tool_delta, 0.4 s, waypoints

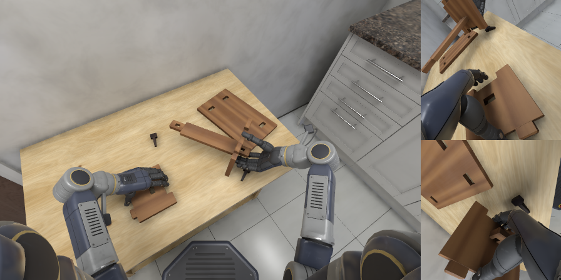R 100 565 345, -91 -6 40, -6 100 1, 96, tips 15 -15 122, 21 109 123, 4 108 125, -12 108 121, -28 103 103. L -209 666 219, 4 100 2, -87 4 -50, 96, tips 15 23 117, 21 -116 119, 4 -117 119, -13 -116 116, -28 -113 96. Base. Head 0 57. Camera 689, 0 84 54, 100 0 0

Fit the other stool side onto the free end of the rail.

R500499500500500500497t499533504i499470505m500487502r500493502 L500501513500499499500t500497501i500501500m500502500r500500500l500500500
